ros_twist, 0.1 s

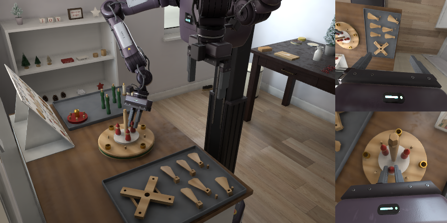R 417 -32 77, 45 26 -86, 49 -87 0, 17. L 414 399 433, 0 0 -100, 0 100 0, 110. Base. Camera 884 911 747, -49 -71 -50, -83 56 2

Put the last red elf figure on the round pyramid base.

right_twist: {linear: {x: 0.000, y: 0.000, z: 0.000}, angular: {x: 0.00, y: 0.00, z: 0.00}}
right_gripper: {position: 0.032}
left_twist: {linear: {x: 0.000, y: 0.000, z: 0.000}, angular: {x: 0.00, y: 0.00, z: 0.00}}
left_gripper: {position: 0.110}
cmd_vel: {linear: {x: 0.000, y: 0.000}, angular: {z: 0.00}}
